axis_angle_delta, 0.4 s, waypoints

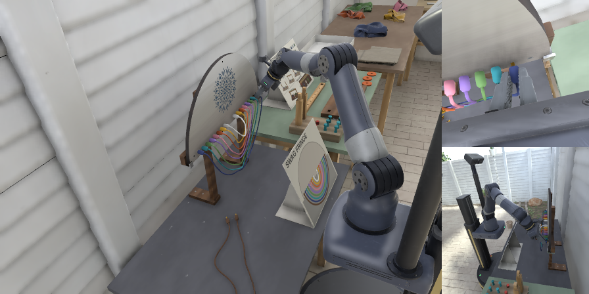R 611 -380 342, 59 0 -81, -1 -100 -1, 13. Base. Camera 28 868 1040, 45 -69 -57, -87 -48 -10

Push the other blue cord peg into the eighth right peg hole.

position: 0.9 0.0 0.0; rotation: -0.73 -0.33 0.60 0.4; gripper: 0.0
base: 0.0 0.0 0.0
